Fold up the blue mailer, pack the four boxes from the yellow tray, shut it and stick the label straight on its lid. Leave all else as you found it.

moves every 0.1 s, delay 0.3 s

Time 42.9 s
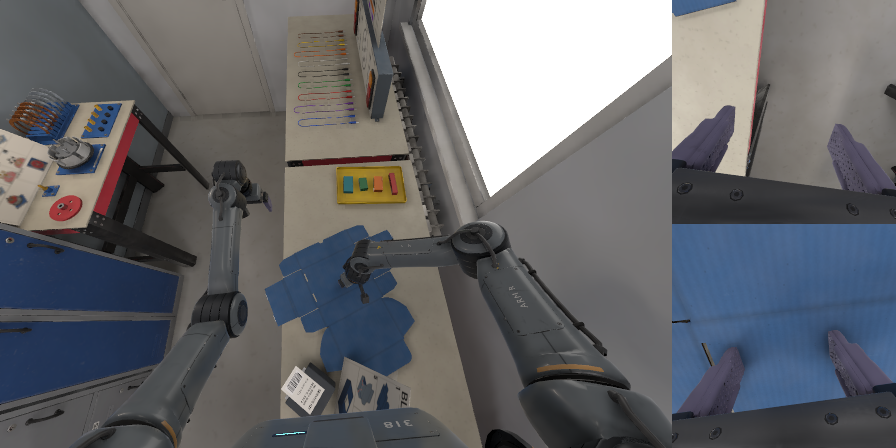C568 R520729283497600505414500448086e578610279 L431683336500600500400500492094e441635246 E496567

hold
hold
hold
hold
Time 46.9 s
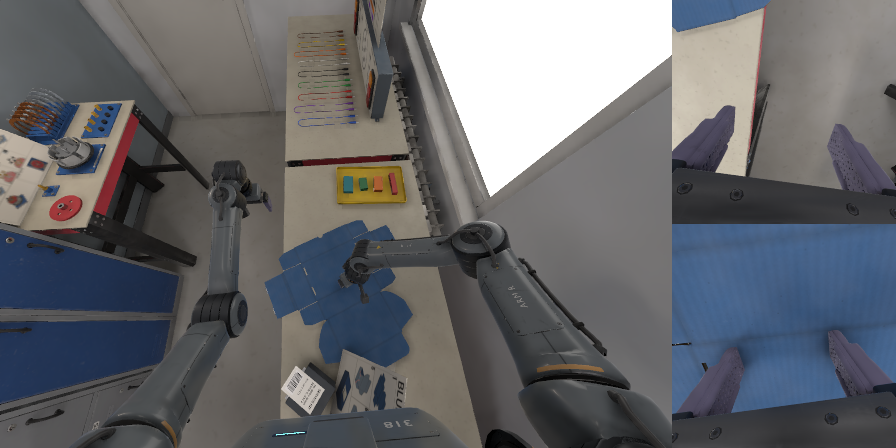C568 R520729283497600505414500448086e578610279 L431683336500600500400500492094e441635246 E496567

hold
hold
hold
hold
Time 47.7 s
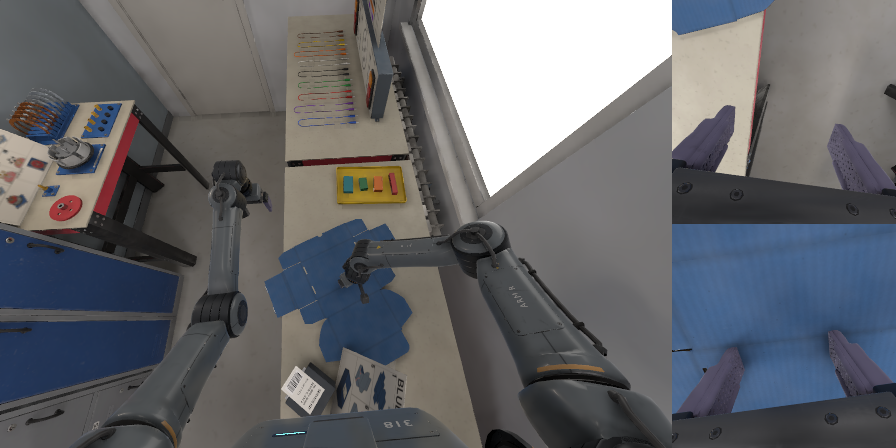C568 R520729283497600505414500448086e578610279 L431683336500600500400500492094e441635246 E496567

hold
hold
R500502500 L513505483507500501460
R500503500 L526510467515500501460
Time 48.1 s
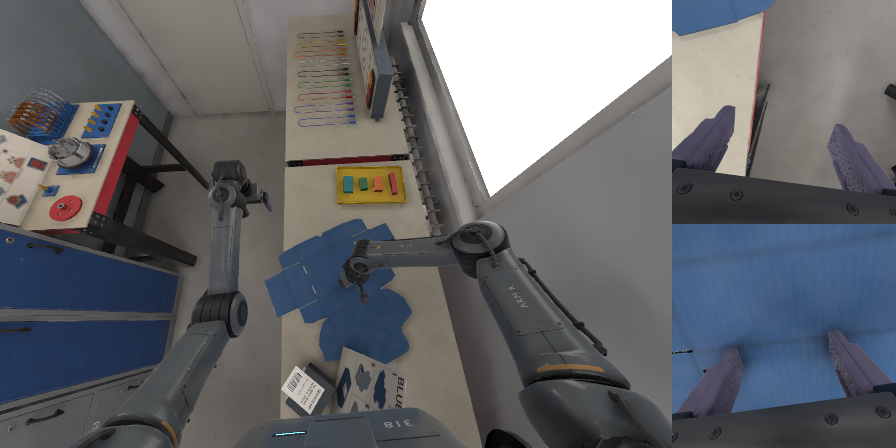C568 R520729283497600505414500448086e578610279 L431683336500600500400500492094e441635246 E496567

R501503497 L532514457517500501460
L530511459518500501500
L530510460518500501460
L531510460517500501460
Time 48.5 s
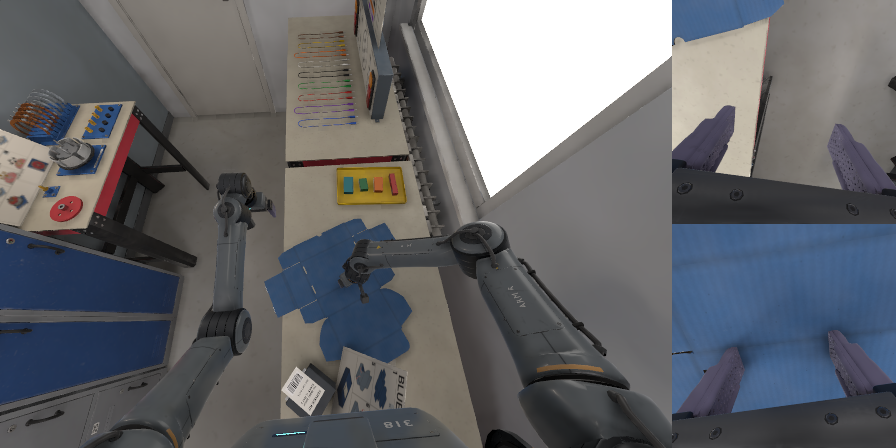C568 R520729283497600505414500449086e578610278 L437685329499599511400500491094e443642234 E496567

L531509460517500501460
R499500500 L498500502499500500460
L484496519492500499460
L496494516497500498470
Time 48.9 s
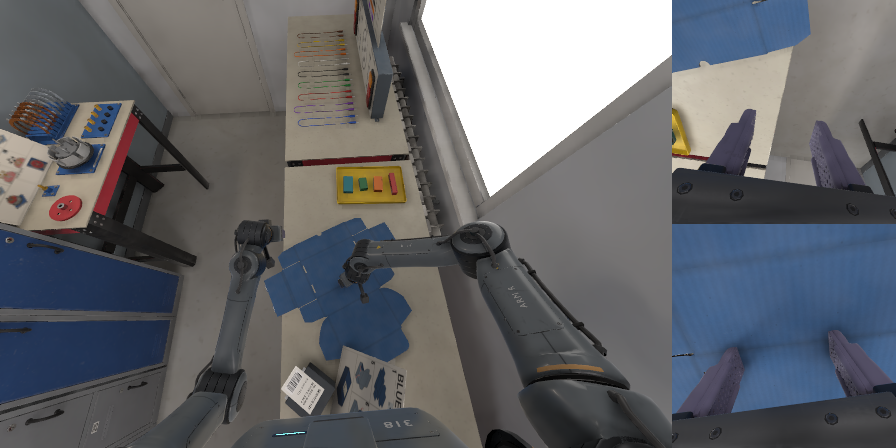C567 R513731284497600505414500449086e571612280 L443691314496593537400500491054e432652205 E496567

hold
hold
hold
hold
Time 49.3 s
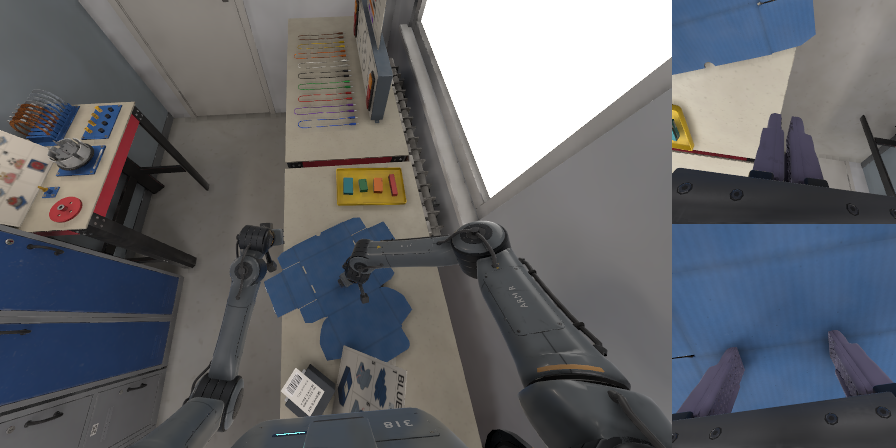C567 R513730285497600505414500449086e571612280 L443691314497593537400500491001e432652205 E496567

R500501500
hold
hold
hold
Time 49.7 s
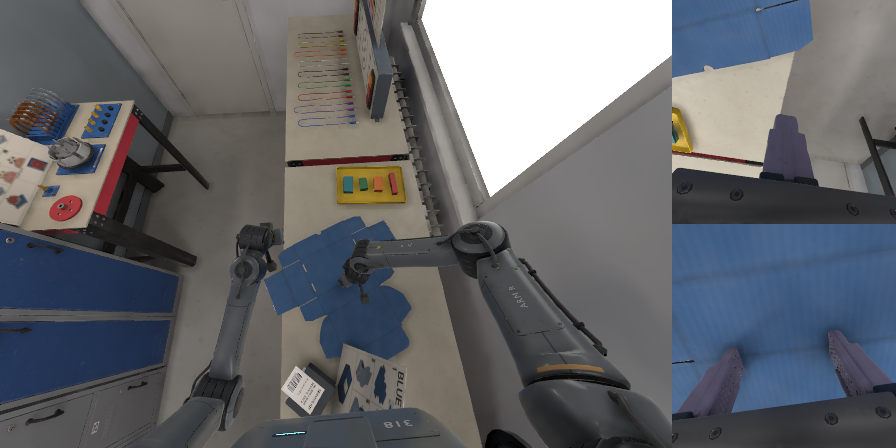C568 R520729283497600505414500448086e578610279 L450689313496593536400500491000e440650204 E496567

hold
hold
hold
hold
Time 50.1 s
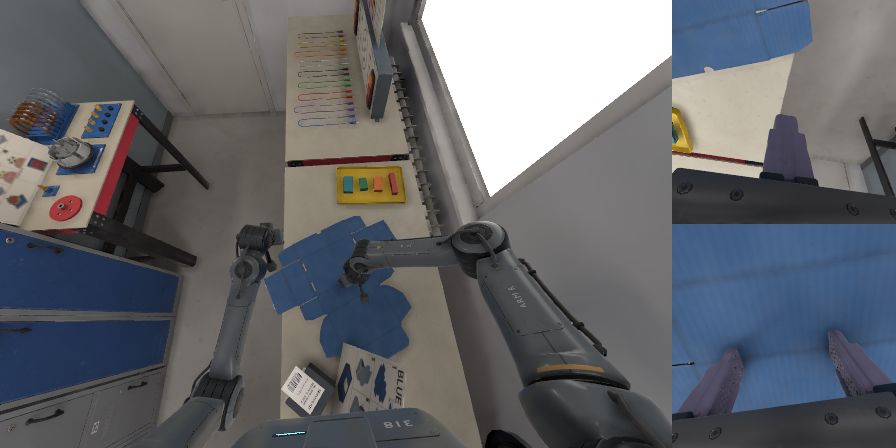C568 R520729283497600505414500449086e578610279 L450689313496593536400500491000e440650204 E496567

hold
hold
hold
hold
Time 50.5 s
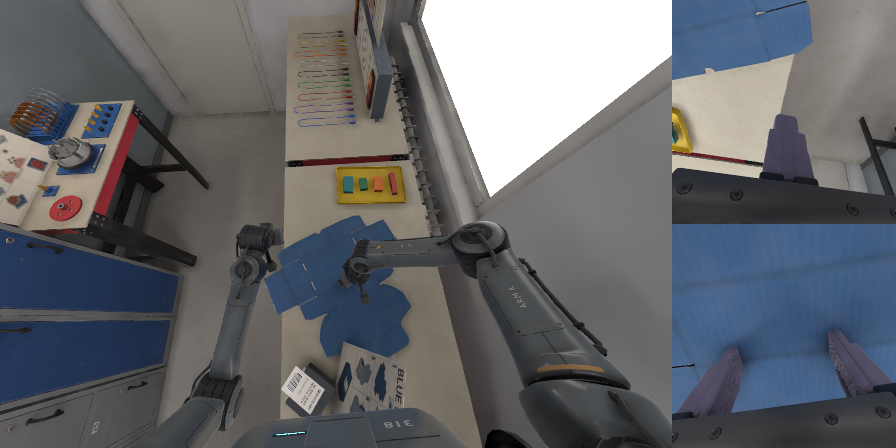C568 R520729283497600505414500448086e579610279 L450689313496593536400500491000e440650204 E496567

hold
hold
hold
hold
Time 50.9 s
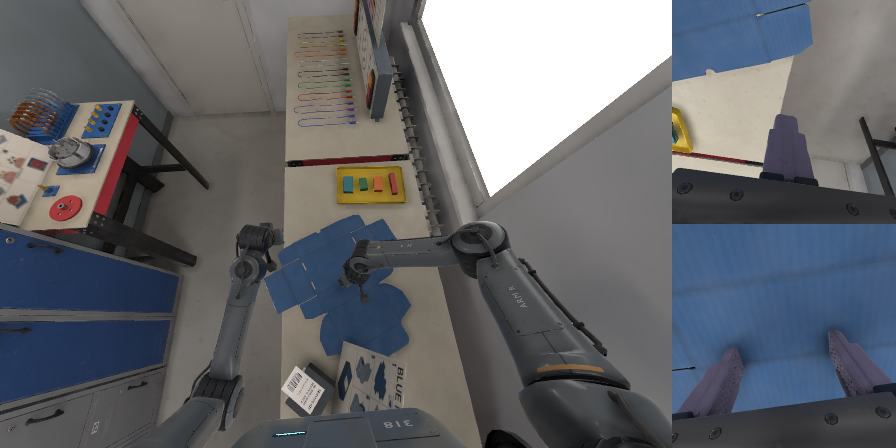C568 R520729283497600505414500449086e578610279 L450689313496593536400500491000e440650204 E496567

hold
hold
hold
hold
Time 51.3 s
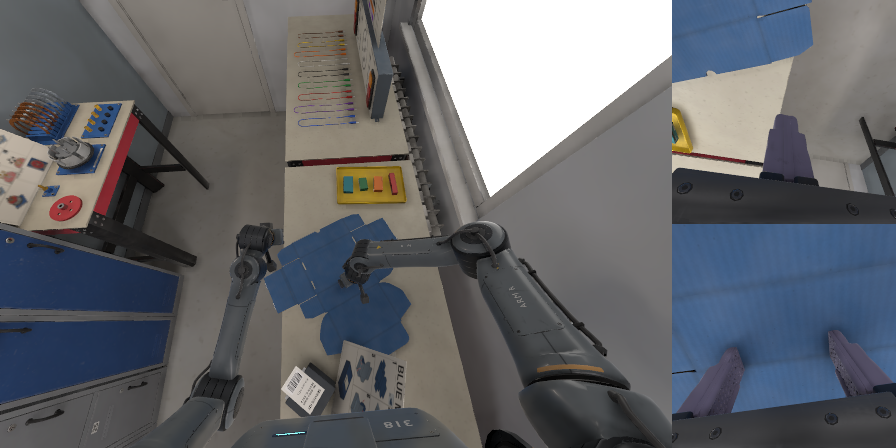C568 R520729283497600505414500448086e578610279 L450689313496593536400500491000e440650204 E496567

hold
hold
hold
hold
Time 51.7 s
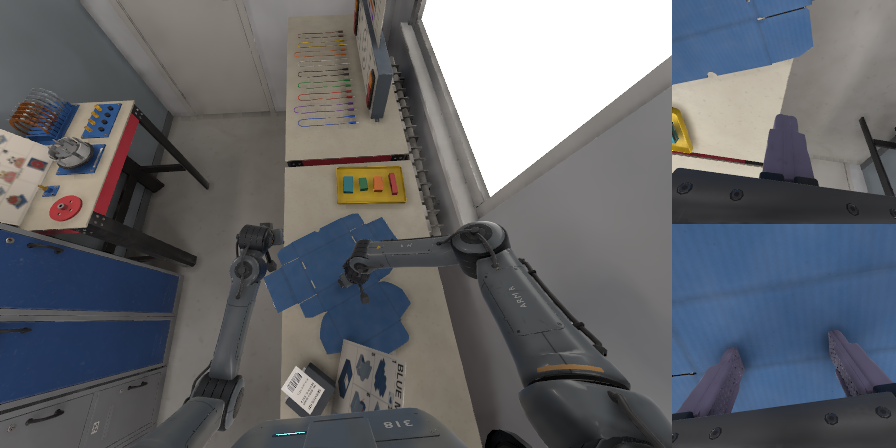C568 R520729283497600505414500449086e578610279 L450689313496593536400500491000e440650204 E496567

hold
hold
hold
hold
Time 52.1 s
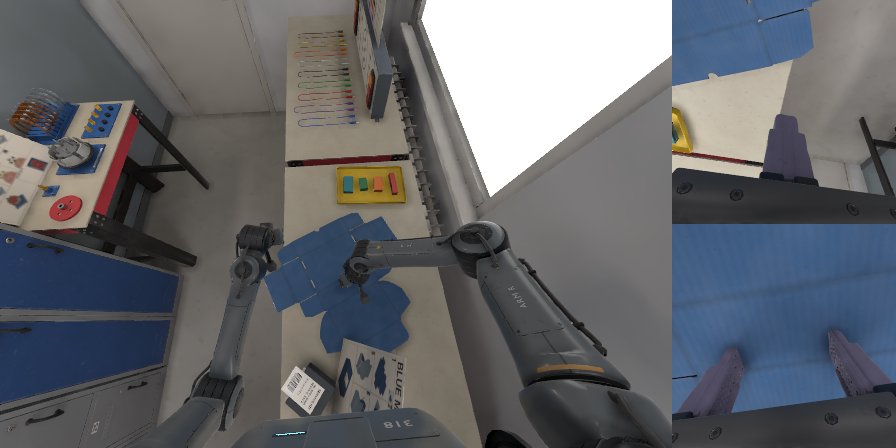C568 R520729283497600505414500449086e578610279 L450689313496593536400500491000e440650204 E496567

hold
hold
hold
hold
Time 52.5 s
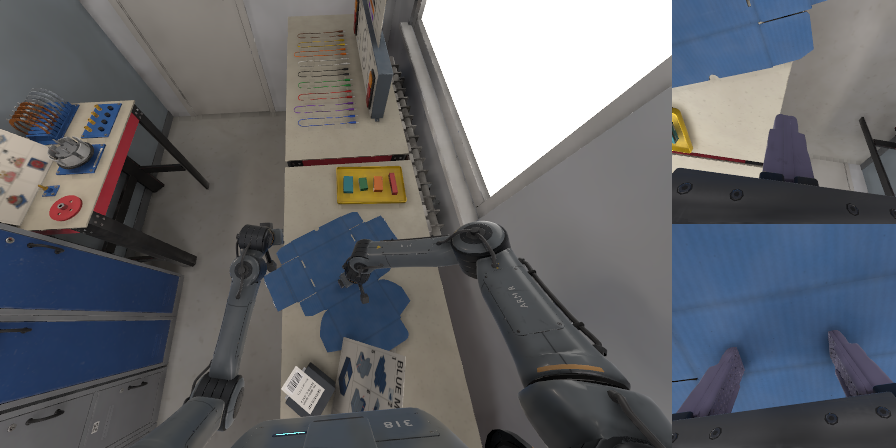C568 R520729283497600505414500449086e578610279 L450689313496593536400500491000e440650204 E496567

hold
hold
hold
hold
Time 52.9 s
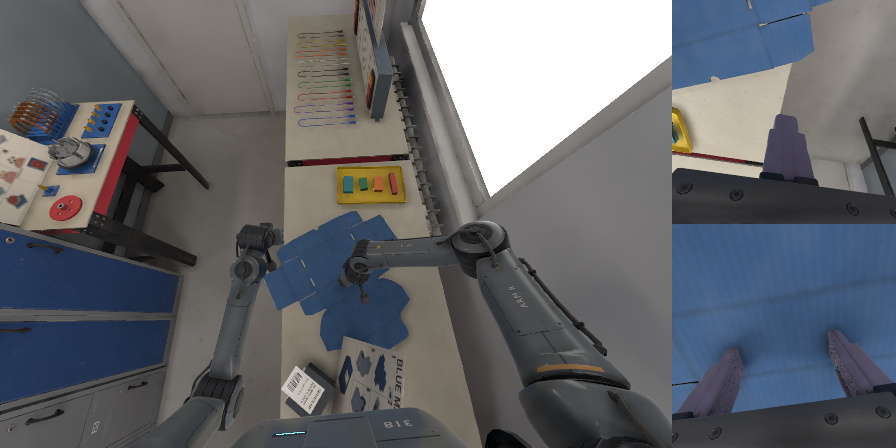C568 R520729283497600505414500449086e578610279 L450689313496593536400500491000e440650204 E496567

hold
hold
hold
hold
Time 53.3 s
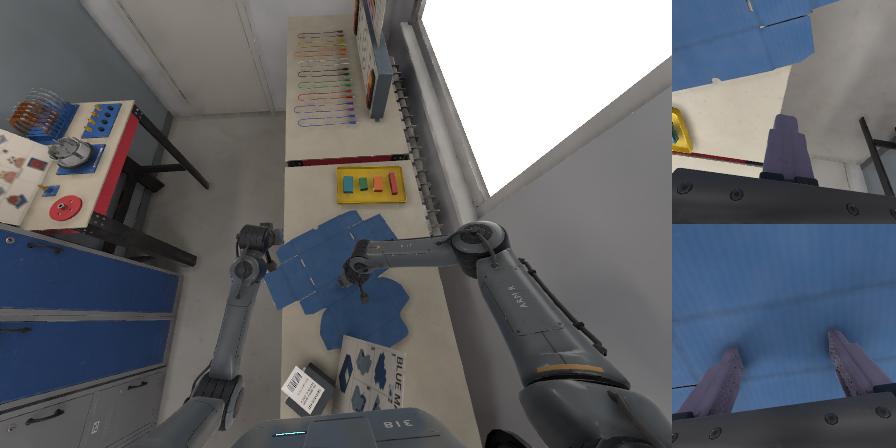C568 R520729283497600505414500449086e578610279 L450689313496593536400500491000e440650204 E496567

hold
hold
hold
hold
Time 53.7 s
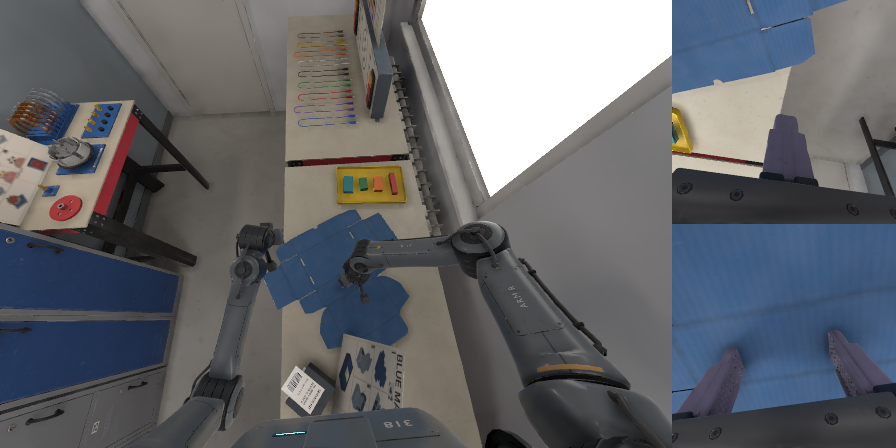C568 R520729283497600505414500449086e578610279 L450689313496593536400500491000e440650204 E496567

hold
hold
hold
hold
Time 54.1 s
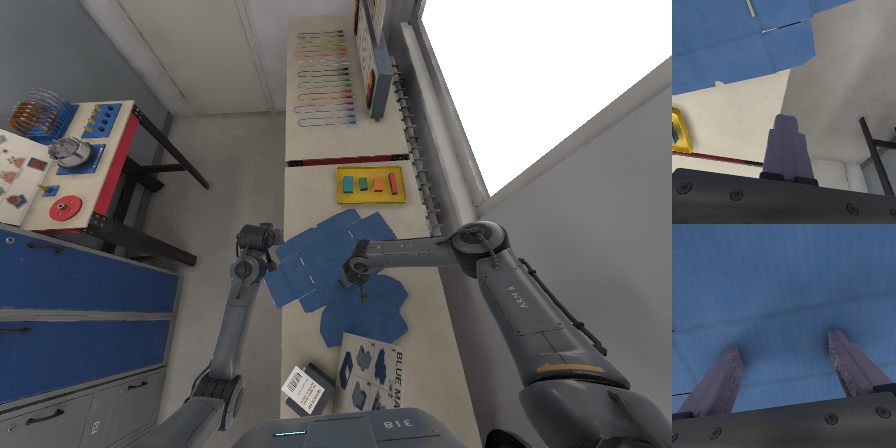C568 R520729283497600505414500448086e578610279 L450689313496593536400500491000e440650204 E496567

hold
hold
hold
hold
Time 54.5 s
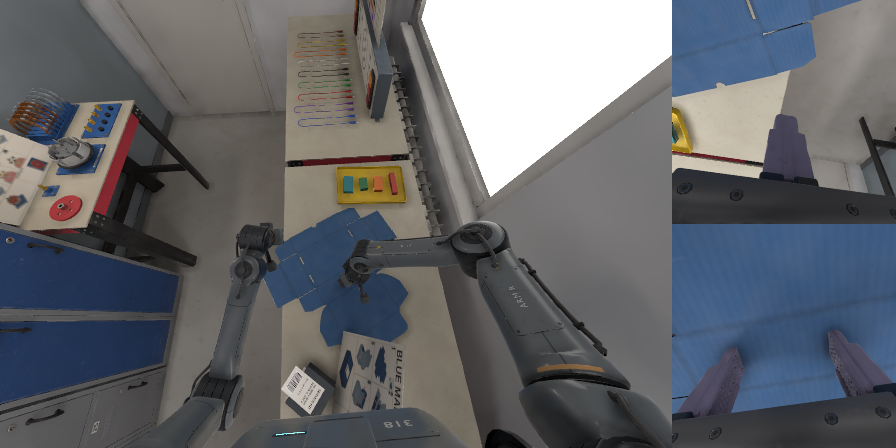C568 R520729283497600505414500449086e578610279 L450689313496593536400500491000e440650204 E496567

hold
hold
hold
hold
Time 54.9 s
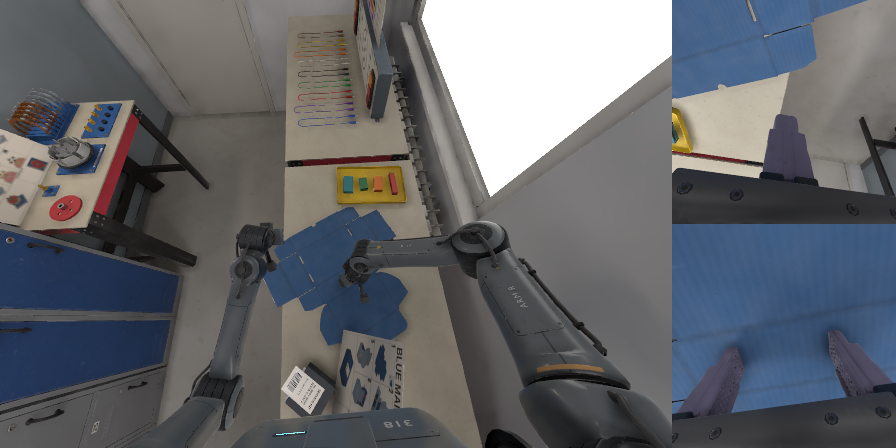C568 R520729283497600505414500448086e578610279 L450689313496593536400500491000e440650204 E496567

hold
hold
hold
hold
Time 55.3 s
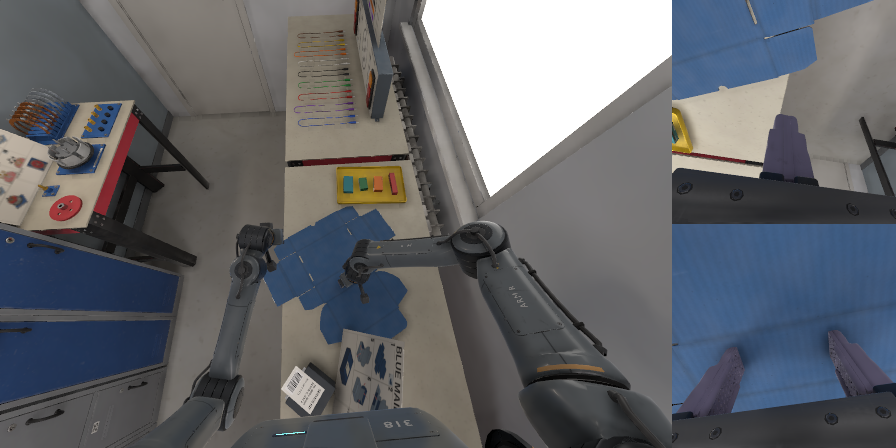C568 R520729283497600505414500448086e578610279 L450689313496593536400500491000e440650204 E496567

hold
hold
hold
hold
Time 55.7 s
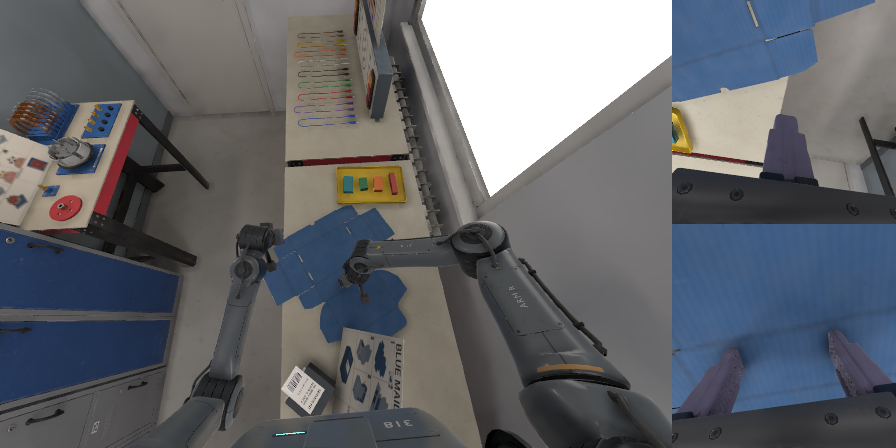C568 R520729283497600505414500449086e578610279 L450689313496593536400500491000e440650204 E496567

hold
hold
hold
hold
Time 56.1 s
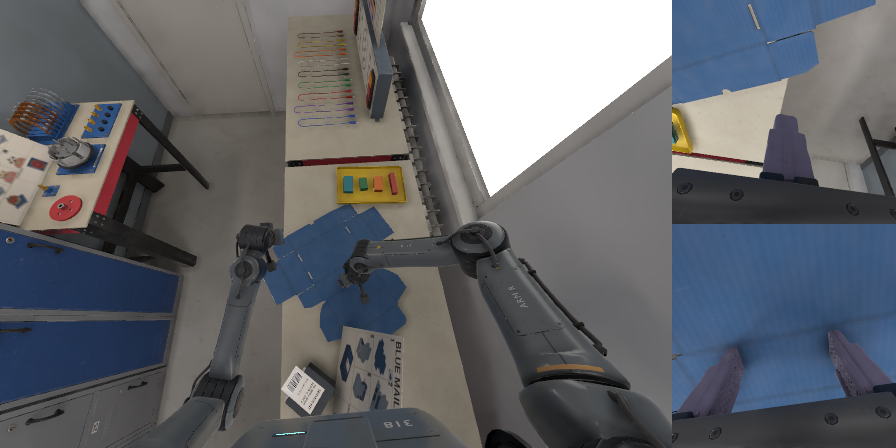C568 R520729283497600505414500448086e578610279 L450689313496593536400500491000e440650204 E496567

hold
hold
hold
hold
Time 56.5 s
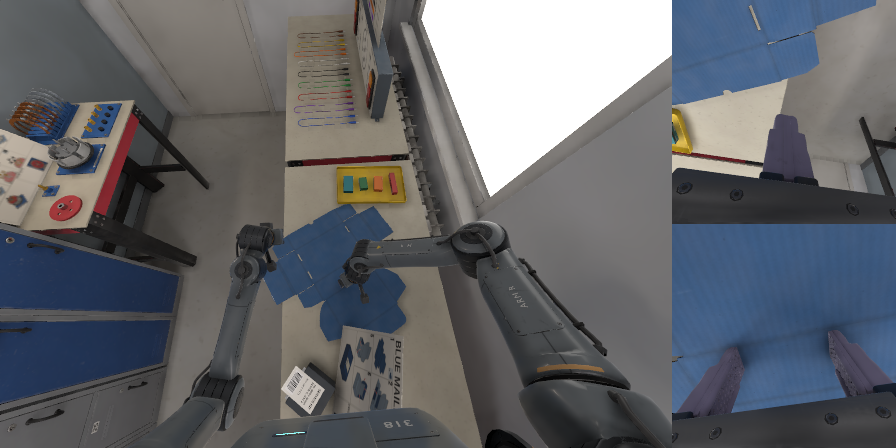C568 R520729283497600505414500448086e578610279 L450689313496593536400500491000e440650204 E496567

R497494512 L516497485506500501500
R494488524 L531494471511501501500
R489491528 L534495466512501501500
R486496529 L531495472511501500500e443484500
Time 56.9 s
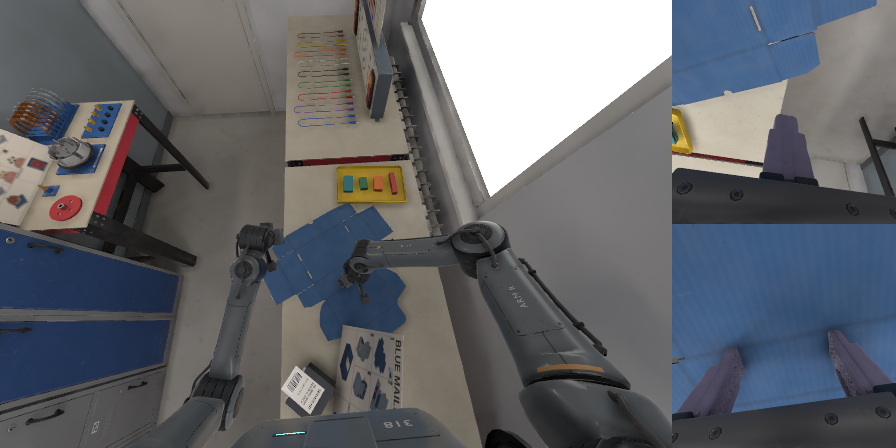C568 R520729283497600505414500449086e578610279 L450689313496593536400500491000e440650204 E496567

R484498531500499500500 L528496474510501500500e453483516
R485498532 L529497473509501500500e467485527
R485499532501499500500 L527498473508502500500e485490530
R483499535 L523500475506506501500e497496517
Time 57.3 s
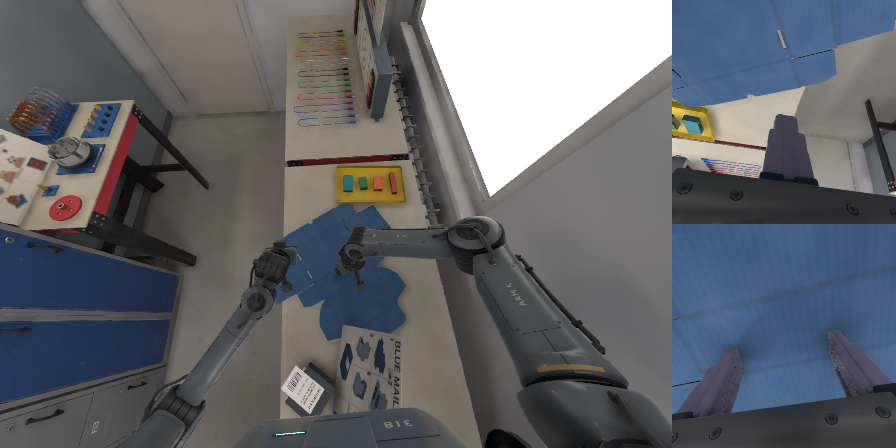C567 R508727296497600505414500448086e567609282 L456688302495586551400499491000e410647199 E496567

R481499538500499500500 L521504478503510502500
R481499537500499501500 L517507483501514502500
R483501534 L514508488499516502500
R489505524501499500500 L513509488497517503500
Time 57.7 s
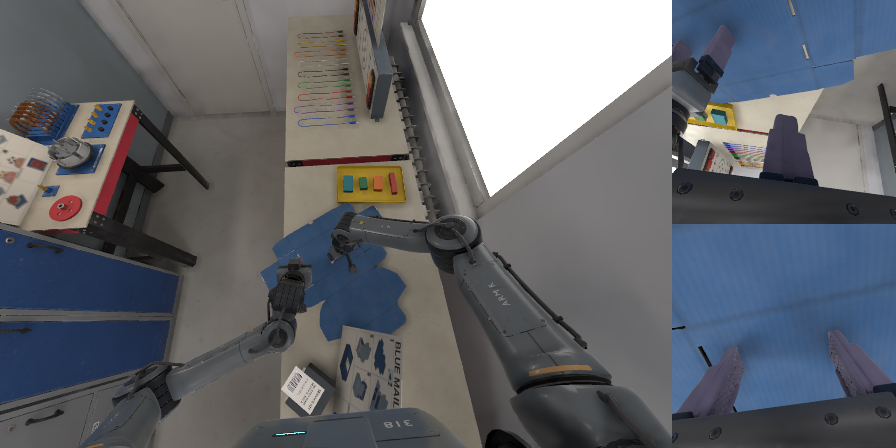C568 R509725309497600505415500447086e562607281 L475686289497579562400499496000e408641207 E496567

R494510510 L512509488497518503500
R500511503e476509483 L513509487497518502500
R501509500 L513510486496518502500
R501506501 L512509487497519502500
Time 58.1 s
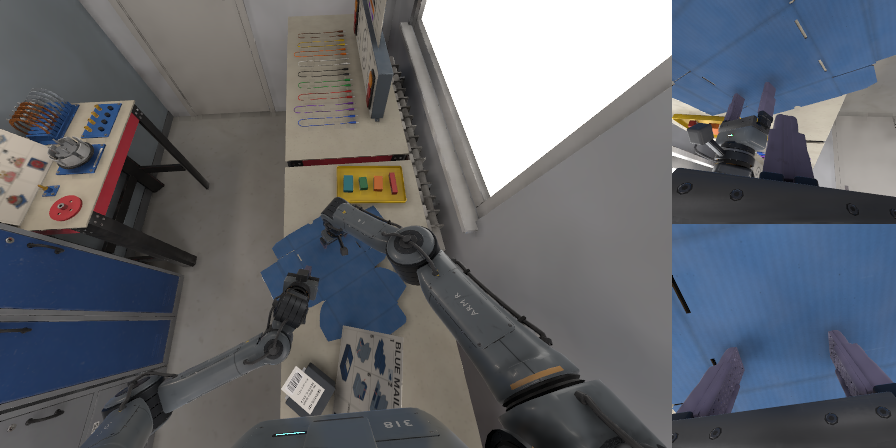C568 R501726322496600505416499446086e542610274 L482689283508579560402495519000e405640201 E496567

R501506500 L512509487497519502500
R500505500 L512510486497518503500
L512510487497518503500
L511510487496518502500
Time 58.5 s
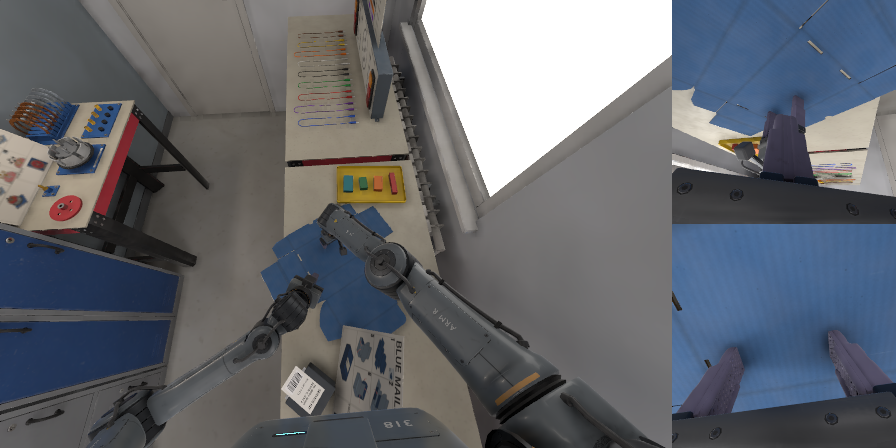C568 R501729323496600505416500446086e533614267 L487693277521582553411493545000e404640194 E496567

L511509487496518502500
L512509486497518503500
L512509486497518503500
L511510487496518503500
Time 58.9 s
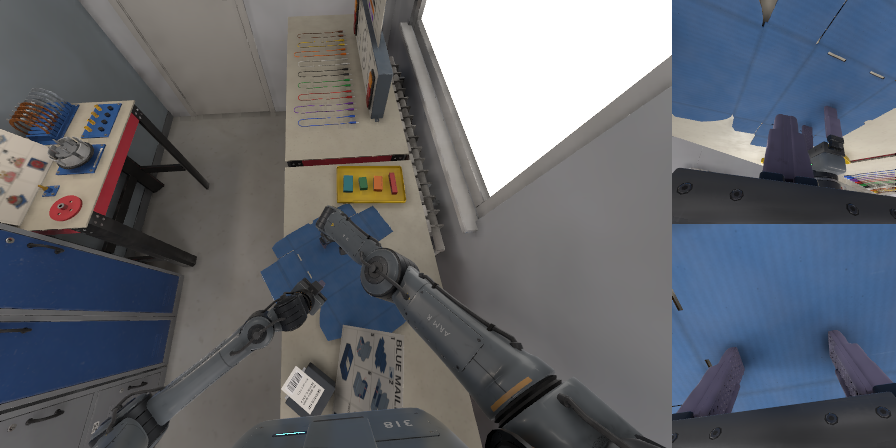C567 R494731325497600505416500446086e525616267 L485699273530586542427493568000e398642195 E496567

L511509487497518502500e508504516
L511509486497519502500e507503517
L510509486497519503500
L511510487497517503500
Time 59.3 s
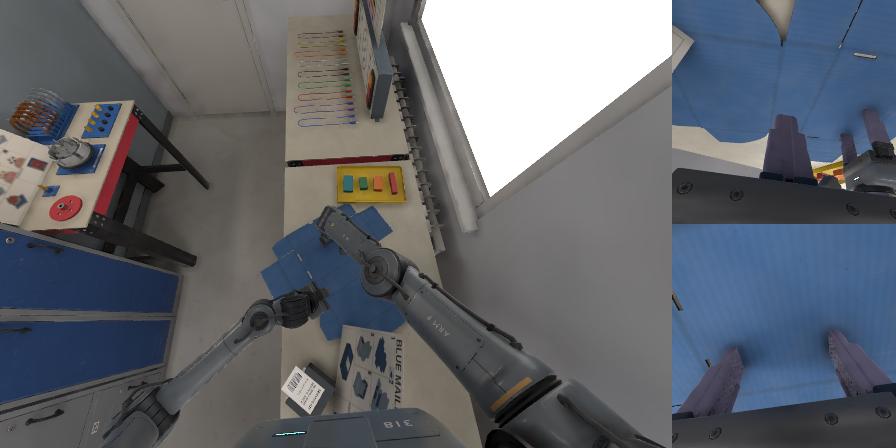C568 R501729324497600505416500446086e532615266 L498702266536589528449493586000e409643197 E496567

L511511487496516503500
L513513488497514502500
L515516491498510501500
L517520492499506501500
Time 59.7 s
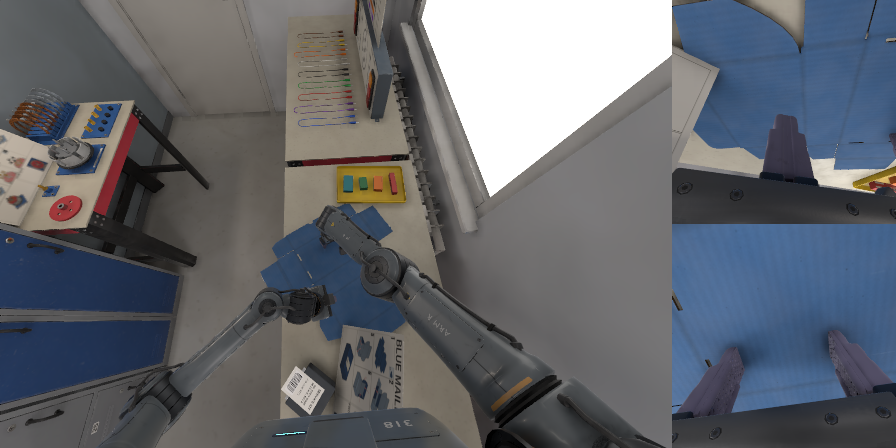C568 R501729324496600505416500446086e532615266 L503706260538591514475496597000e413644204 E496567

L520523495
L520525496
L521524497500500500500
L515517497
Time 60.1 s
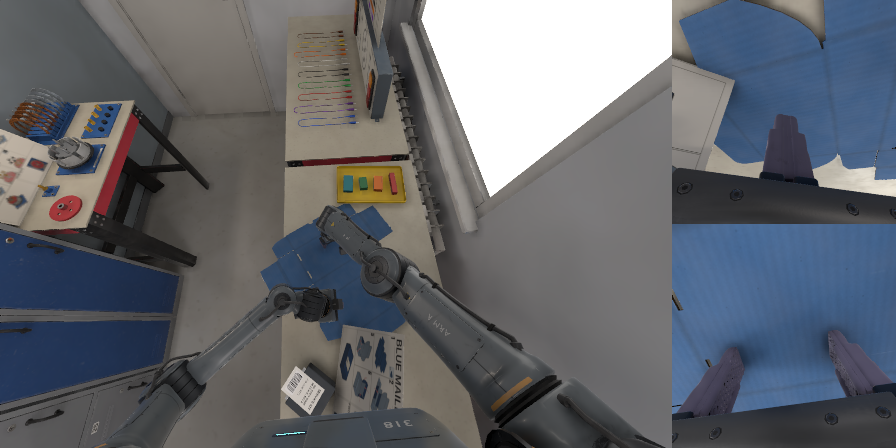C568 R501729324496600505416500446086e532615266 L509713256538592505491498600000e419646208 E496567

L506508498
hold
hold
hold
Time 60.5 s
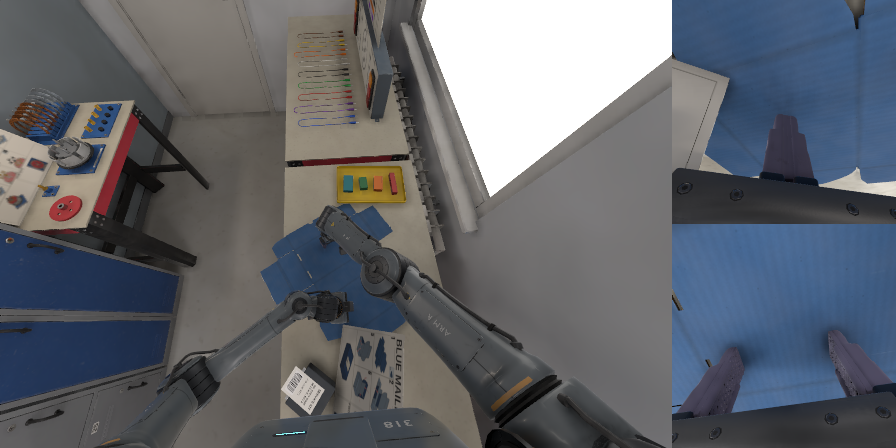C568 R501729324496600505416500446086e532615266 L518723255538593505491498600000e425647210 E496567

hold
hold
L500500498
hold
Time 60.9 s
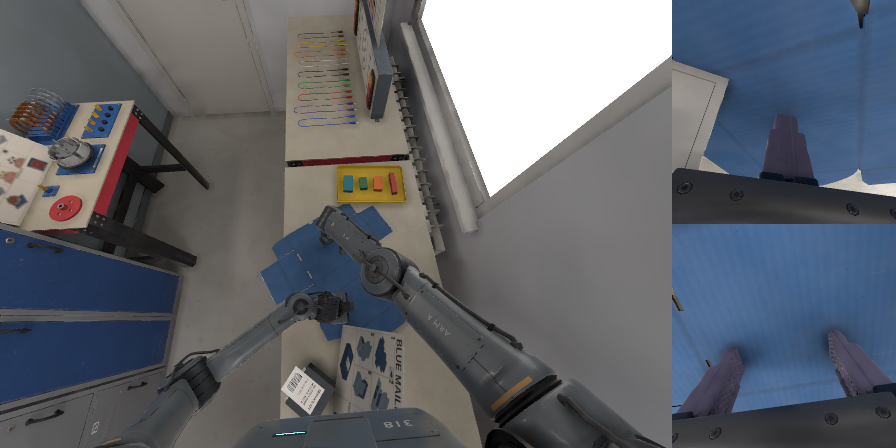C568 R501729324496600505416500446086e532615266 L518723255538592505491498600000e425647210 E496567

hold
hold
hold
hold
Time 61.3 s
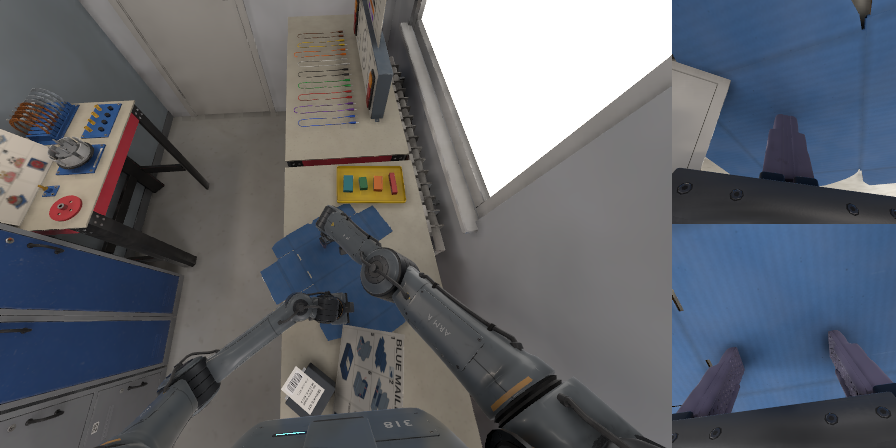C568 R501729324496600505416500446086e532615266 L518723255538592505491498600000e425647210 E496567

hold
hold
hold
hold
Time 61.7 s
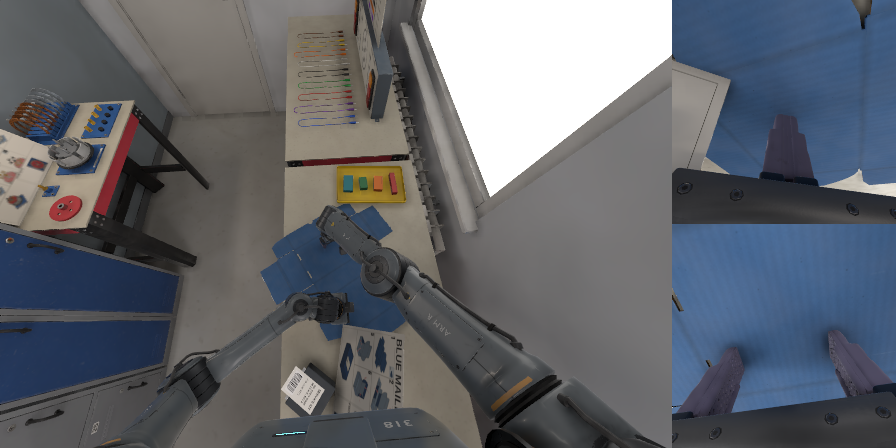C568 R501729324497600505416500446086e532615266 L518723255538592505491498600000e425647210 E496567

hold
hold
hold
hold
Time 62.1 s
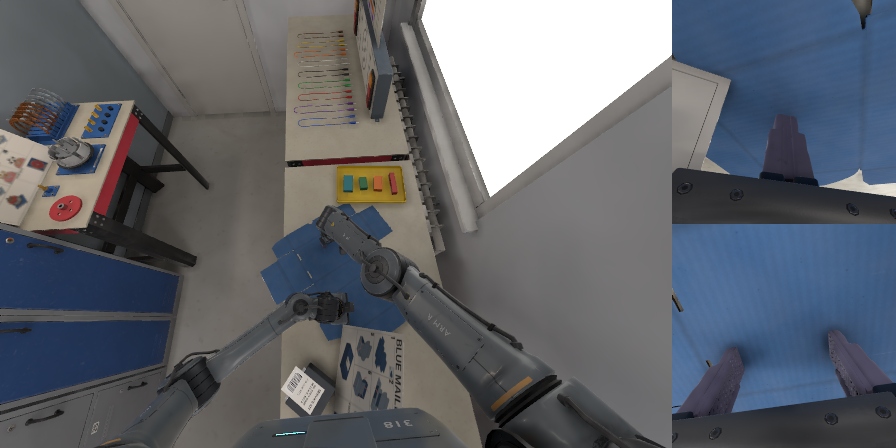C568 R501729324496600505416500446086e532615266 L518723255538592505491498600000e425647210 E496567

hold
hold
L501500497
R500505498 L501500495500501500500
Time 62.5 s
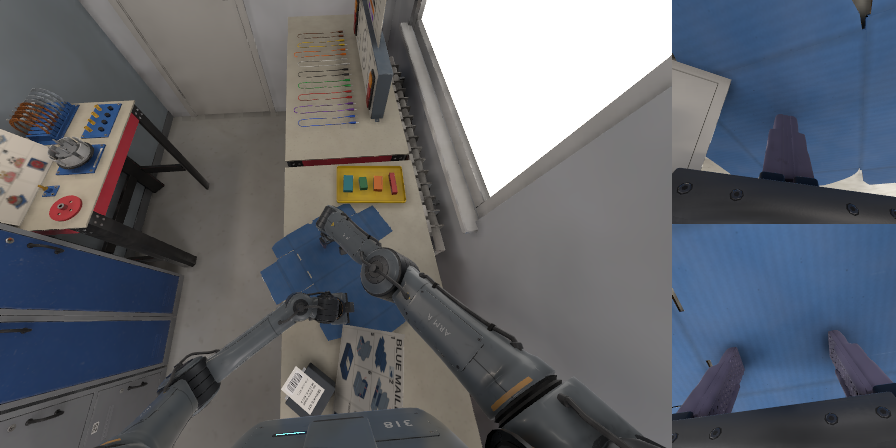C568 R501729324496600505416500446086e532615266 L518723255538592505491498600000e425647210 E496567

R500506498 L500500493
L499500493
Re504501501 L500500493
L500500494500501500500
